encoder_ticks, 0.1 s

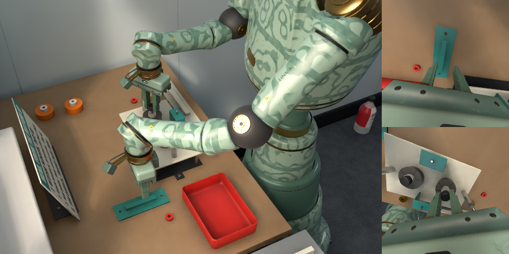R joints 16 -6 -20 86 135 126 -69, 401 -96 122, 0 0 -100, 72 -69 0, 21. L joints 43 15 -65 57 70 -85 73, 468 150 56, 0 0 -100, 17 -98 0, 38. Torso joints 496. Base. Camera 516 972 1059, -15 -71 -69, -98 21 0
2225,1984,1815,3029,3586,3481,1259,21,2538,2220,1312,2692,2848,1079,2875,38,496,0,0,2048

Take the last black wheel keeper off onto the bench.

2238,2028,1798,3096,3567,3586,1227,0,2536,2232,1289,2827,2873,984,2904,38,496,0,0,2048
